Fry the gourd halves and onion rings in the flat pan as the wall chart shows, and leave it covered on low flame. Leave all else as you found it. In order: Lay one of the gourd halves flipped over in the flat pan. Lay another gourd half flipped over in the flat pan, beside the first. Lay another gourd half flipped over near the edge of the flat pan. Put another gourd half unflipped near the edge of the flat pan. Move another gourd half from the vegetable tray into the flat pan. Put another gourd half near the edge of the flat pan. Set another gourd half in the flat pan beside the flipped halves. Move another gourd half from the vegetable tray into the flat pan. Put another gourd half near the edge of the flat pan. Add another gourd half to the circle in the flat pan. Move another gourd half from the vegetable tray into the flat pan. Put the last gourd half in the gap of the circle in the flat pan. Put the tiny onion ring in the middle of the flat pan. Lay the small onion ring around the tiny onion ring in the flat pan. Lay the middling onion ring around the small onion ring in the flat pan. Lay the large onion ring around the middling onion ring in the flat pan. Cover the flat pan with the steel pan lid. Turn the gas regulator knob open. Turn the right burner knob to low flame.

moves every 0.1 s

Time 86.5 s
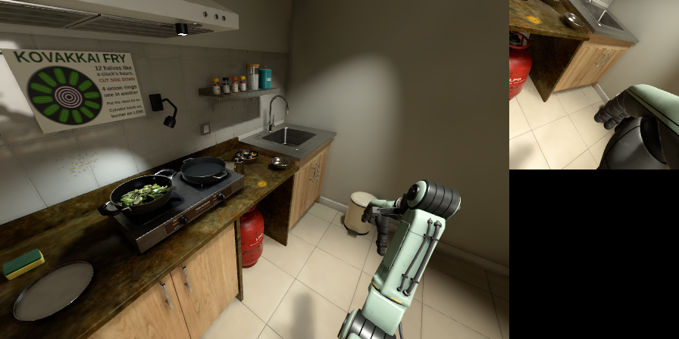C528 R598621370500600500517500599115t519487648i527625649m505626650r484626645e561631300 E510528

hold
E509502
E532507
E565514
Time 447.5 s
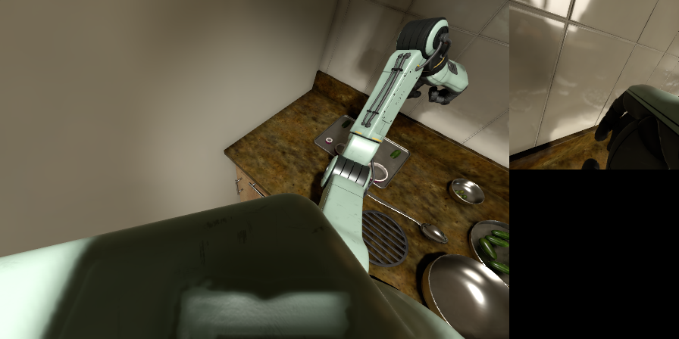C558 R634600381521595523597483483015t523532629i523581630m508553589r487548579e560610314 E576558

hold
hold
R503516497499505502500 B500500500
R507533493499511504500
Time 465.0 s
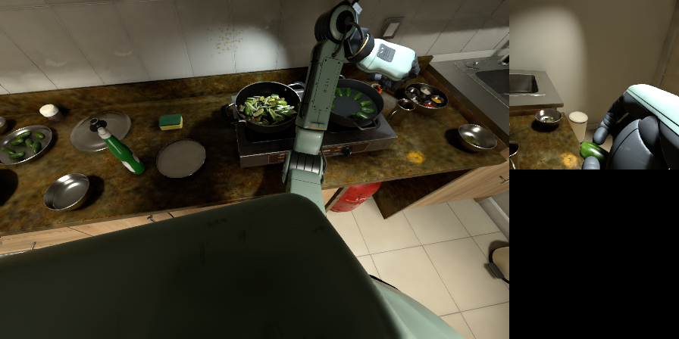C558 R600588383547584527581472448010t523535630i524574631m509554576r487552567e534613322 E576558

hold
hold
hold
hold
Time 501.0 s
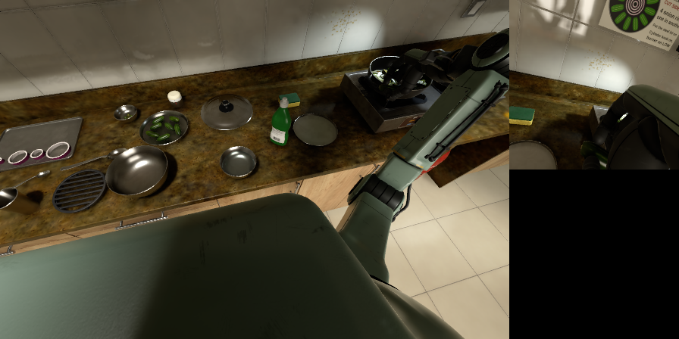C557 R601594383475594521521484596010t523536629i524574631m508554575r486552567e579612302 E576558

B568500502
B568500504
B567500504
B566500504
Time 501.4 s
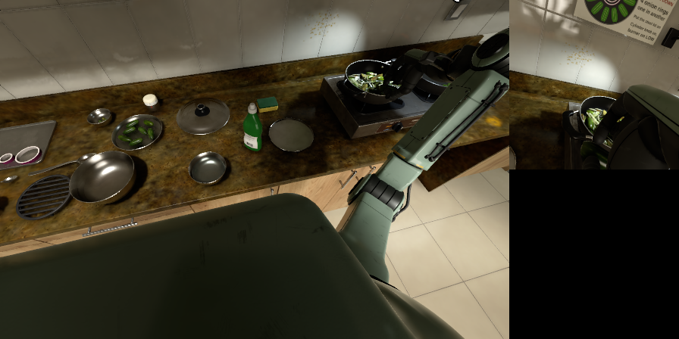C557 R601594383475594521521484596010t523536629i524574631m508554575r486552567e575612301 E576558

B566501504
B565501504
B564500502
B563500502
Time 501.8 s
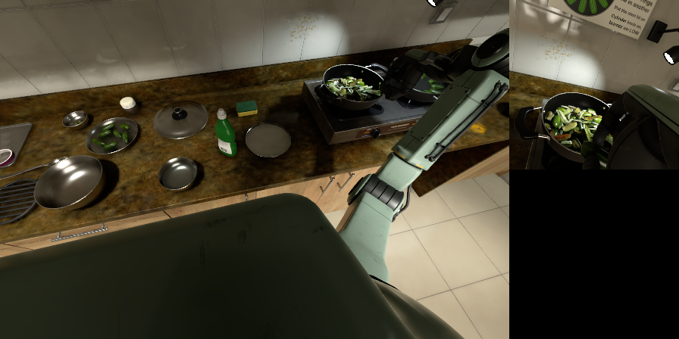C558 R601594383475595521521484597010t523536629i524574631m508554575r486552567e575612301 E576558

B561500503
B560500504
B559500504
B558500504
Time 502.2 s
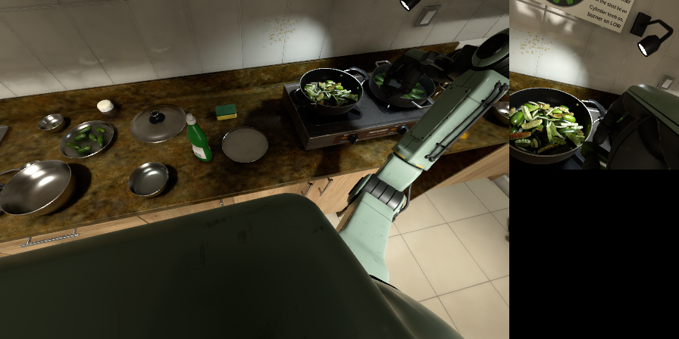C558 R601594383475594521521484596010t523536629i524574631m508554575r486552567e575612301 E576558

B556500503
B554500503
B553500503
B551500503
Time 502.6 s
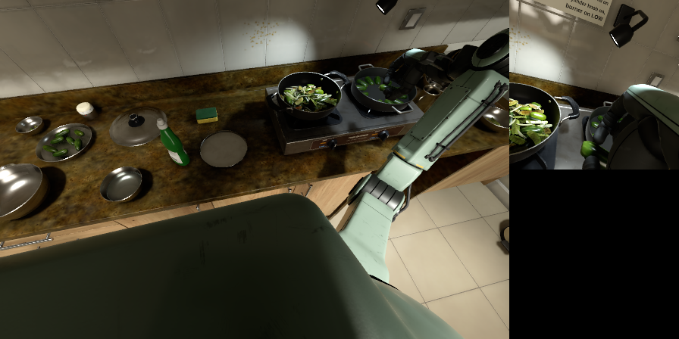C558 R601594383475594521521484596010t523536629i524574631m508554575r486552567e575612301 E576558

B549500503
B547500503
B545500503
B542500503
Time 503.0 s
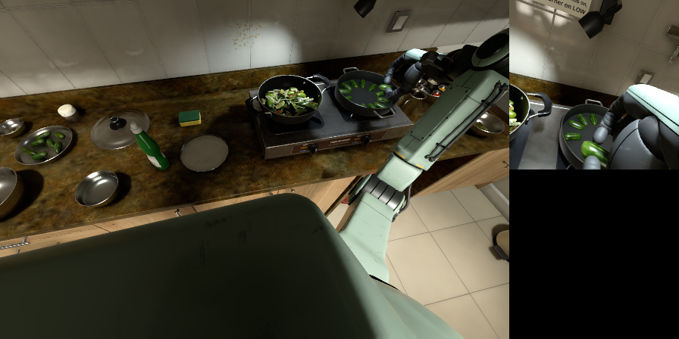C558 R601594383475594521521484596010t523536629i524574631m508554575r486552567e575612301 E576558

B540500502
B537500502
B535500502
B533500502
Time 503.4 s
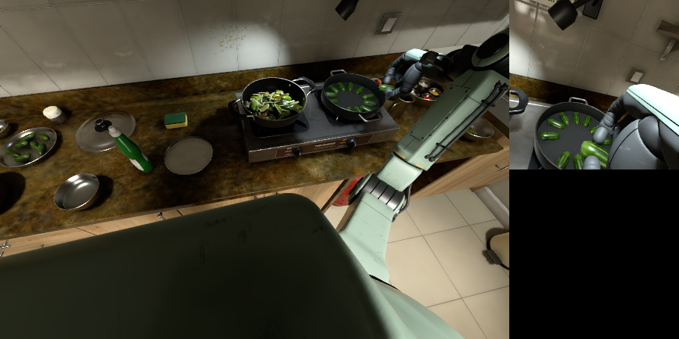C558 R601594383475594521521484596010t523536629i524574631m508554575r486552567e575612301 E576558

B531500502
B528500502
B525500502
B522500501
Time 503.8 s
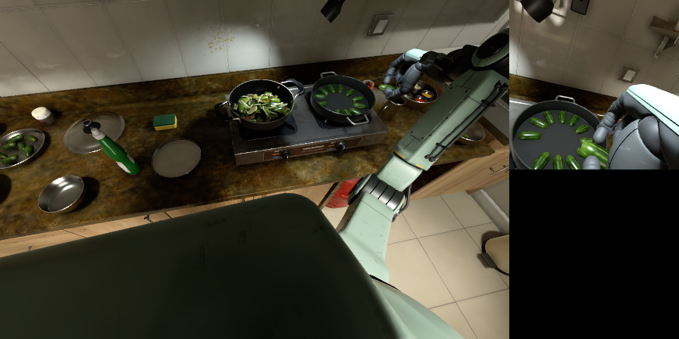C558 R601594383475594521521484596010t523536629i524574631m508554575r486552567e575612301 E576558

B519500501
B517500501
B514500500
B512500500
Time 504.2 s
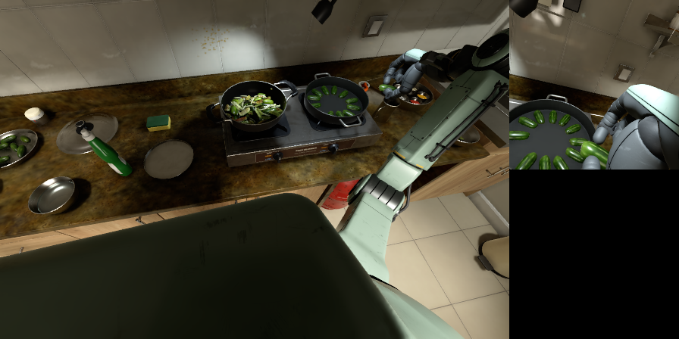C558 R601594383475594521521484596010t523536629i524574631m508554575r486552567e575612301 E576558

B509500500
B506500500
hold
hold
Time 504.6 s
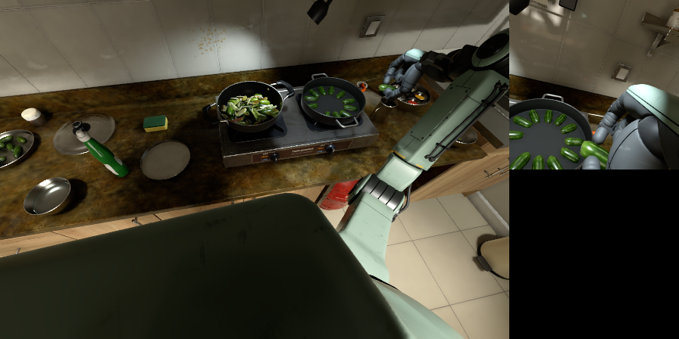C558 R601594383475594521521484596010t523536629i524574631m508554575r486552567e575612301 E576558

R497501501500498500500
R487508509498490499500
R477517517497482499500
R470521521496477498500t499506497
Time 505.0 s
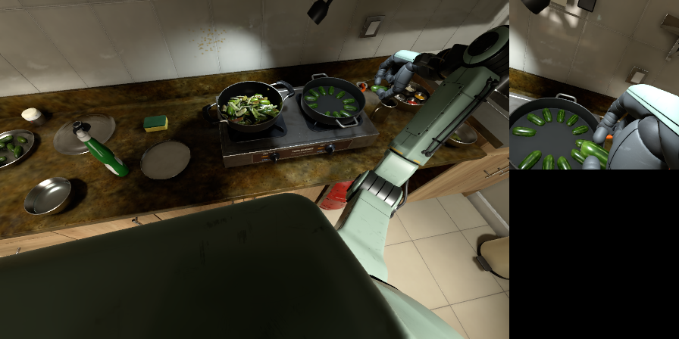C557 R595598387473595515506486599010t523536629i524574631m508554575r486552567e574610304 E576558

R467522522496475498500
R465521521496475498500t500507497i501493497
R464521520497475498500t500508497i501492496
R464522519497475498500t501509496
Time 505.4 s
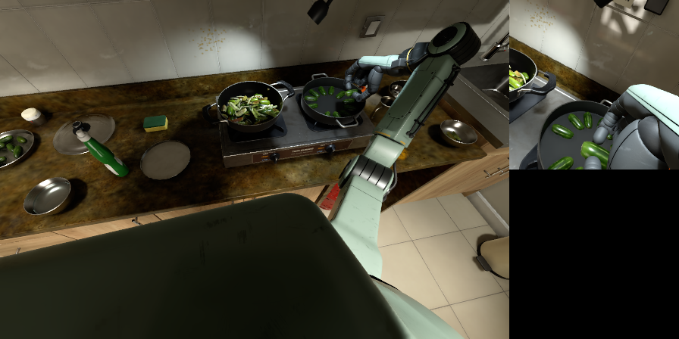C557 R580608395474596498468493594009t522536629i524574631m508554575r486552567e568604312 E576558

R463523518496475498500t501510496i502490495
R463523516496476498500t501511495
R465524513497478498500
R477530507499486499500
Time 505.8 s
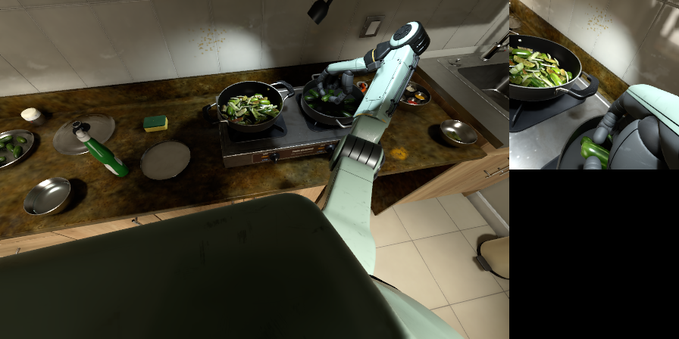C558 R565619402480597484436500576009t522536629i524574631m508554575r486552567e561596321 E576558

R491534502500495500500
R500531499500499500500
R502523500t502509496i502491495
R500516500t501506498i501494497
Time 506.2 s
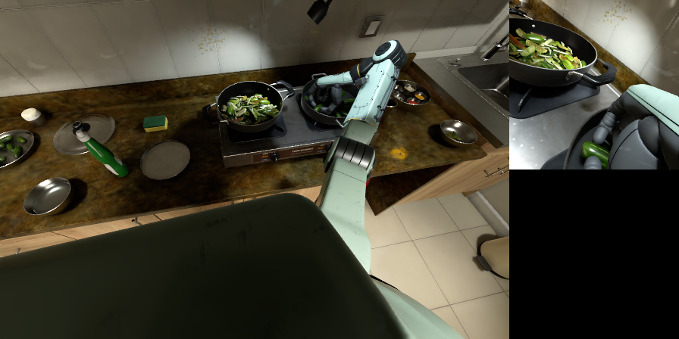C558 R562632402481596482432500573009t522536629i524574631m508554575r486552567e558599320 E576558

R500511500t501505498i500495498
R500505500
hold
hold
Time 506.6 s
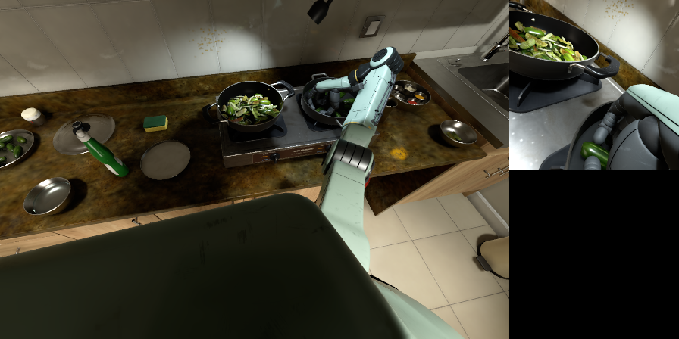C558 R562635402481597482432500573009t522536629i524574631m508554575r486552567e558601320 E576558

Rt501504498i501496498
Rt500501499i500499499
Rt500499500i500501500
hold
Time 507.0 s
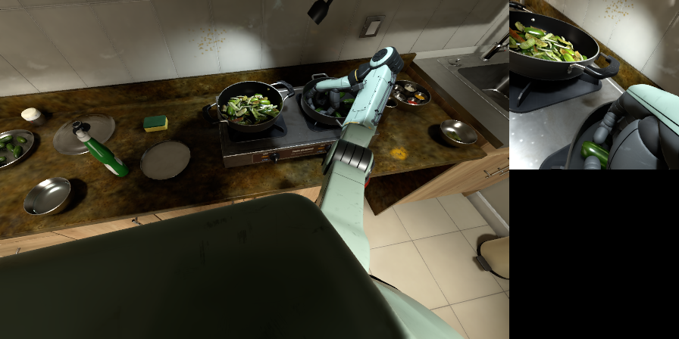C558 R562635402481597482432500573010t522536629i524575631m508554575r486552567e558601320 E576558

Rt500498500i500502500m500500501r500499501
Rt500495500i499506500m500499506r500498506
Rt500497500m500498509
Rm500498509r501499506
